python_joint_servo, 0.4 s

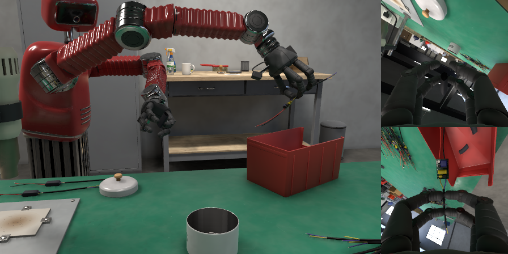R joints -47 147 37 47 -73 52 94, 803 -523 245, 56 -33 -75, 2 92 -39, 1, tips 18 -9 130, 18 8 130, -18 8 130, -18 -8 129. L joints 104 -17 -107 81 -23 -8 61, 401 -433 146, 2 -97 -23, 87 13 -48, 17, tips 18 16 147, 18 -17 147, -18 -14 148, -18 14 147. Torso joints 271. Camera 372 -1351 366, 13 96 -23, 99 -13 0
right.servo_j([-0.822, 2.561, 0.643, 0.828, -1.275, 0.904, 1.635])
right.gripper.move(0.001)
right.move_thumb(0.018, -0.009, 0.130)
right.move_index(0.018, 0.008, 0.130)
right.move_middle(-0.018, 0.008, 0.130)
right.move_ring(-0.018, -0.008, 0.129)
left.servo_j([1.818, -0.296, -1.872, 1.406, -0.405, -0.138, 1.063])
left.gripper.move(0.017)
left.move_thumb(0.018, 0.016, 0.147)
left.move_index(0.018, -0.017, 0.147)
left.move_middle(-0.018, -0.014, 0.148)
left.move_ring(-0.018, 0.014, 0.147)
torso.move(0.271)

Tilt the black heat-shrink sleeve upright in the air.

right.servo_j([-0.882, 2.559, 0.733, 0.784, -1.452, 0.850, 1.687])
right.gripper.move(0.000)
right.move_thumb(0.018, -0.008, 0.129)
right.move_index(0.018, 0.005, 0.129)
right.move_middle(-0.018, 0.004, 0.128)
right.move_ring(-0.018, -0.004, 0.127)
left.servo_j([1.789, -0.289, -1.866, 1.371, -0.587, -0.108, 0.915])
left.move_middle(-0.018, -0.009, 0.146)
left.move_ring(-0.018, 0.009, 0.146)
